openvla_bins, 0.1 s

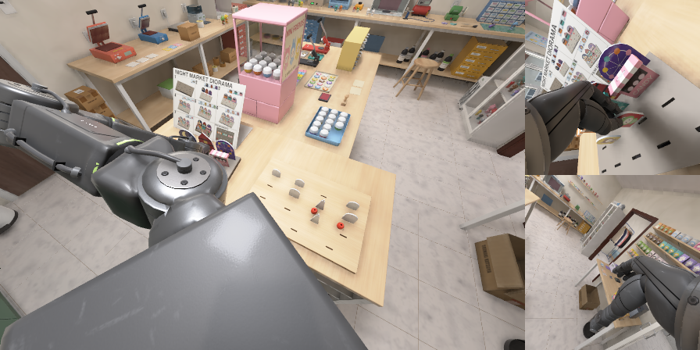R 550 203 51, 32 38 87, 77 -63 -1, 81, tips 13 -10 103, 18 89 104, 3 90 105, -11 90 102, -24 88 86. L -251 -63 743, -29 48 83, -23 81 -54, 0, tips 13 -29 104, 21 -41 105, 5 -43 105, -8 -34 50, -18 -34 45. Base. Head 57 54. Camera 1474, 0 -59 -80

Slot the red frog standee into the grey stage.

128 128 128 128 128 128 255 128 128 128 128 128 128 128 128 128 128 128 128 128 128 128 128 128 129 128 130 130 0 128 128 128 128 128 128 128 128 128 128 128 128 128 128 128 128 128 128 128 128
